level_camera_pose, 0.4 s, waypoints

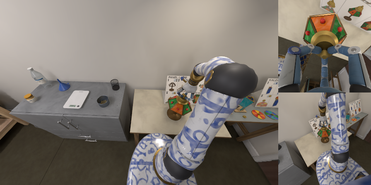R 347 560 444, -1 100 1, 99 1 -15, 18, tips 0 -18 133, 15 9 133, -13 8 133. Base. Camera 832, 0 75 66, 100 0 0
R587640361499600501599501485018t500500500i500500500m500500500 B500500500

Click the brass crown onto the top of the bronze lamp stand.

R587631361499600501599501485035t500489501i507504499m490506499
